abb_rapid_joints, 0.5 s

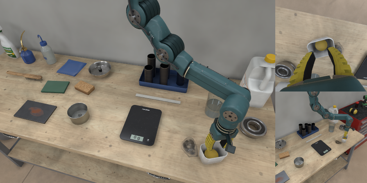R joints 22 9 23 47 0 -80 43, 366 -216 106, 0 0 -100, -91 -42 0, 43. Torso joints 633. Base. Camera 199 -655 824, -22 66 -72, 96 27 -5
MoveAbsJ [22.4,9.3,23.5,47.2,-0.1,-79.8,42.9], vmax, fine, tool0;
g_MoveTo 42.5;
Set_torso [633.0];
Set_base [0.0,0.0,0.0];

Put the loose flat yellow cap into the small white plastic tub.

MoveAbsJ [22.5,3.7,31.8,55.7,0.1,-91.2,42.7], vmax, fine, tool0;
g_MoveTo 91.7;
Set_base [-0.1,0.0,0.0];
